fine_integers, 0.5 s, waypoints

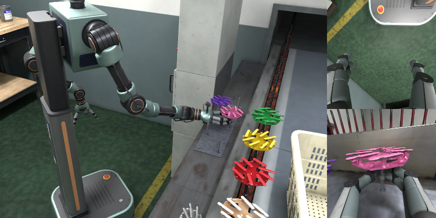R 639 -436 887, 74 -67 0, -67 -74 0, 8, tips 0 -12 145, 12 12 147, -12 13 146. L 100 302 619, 10 7 -99, -99 3 -10, 126, tips 0 75 146, 12 -74 147, -12 -74 147. Base. Camera -338 -1351 1714, 46 72 -52, 85 -52 3
63938,-43646,88750,17972,-6878,17944,759,0,-1219,14549,1151,1228,14696,-1152,1274,14630,9960,30213,61884,-21058,21644,-244,12610,0,7483,14559,1152,-7365,14673,-1151,-7365,14673,0,0,0

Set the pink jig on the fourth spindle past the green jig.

63884,-43625,90617,17873,-6888,17992,0,0,310,13861,1151,-49,14209,-1151,118,14196,9888,30234,61882,-21064,21643,-265,12610,0,7483,14559,1151,-7365,14673,-1151,-7365,14673,-66,-65,-1
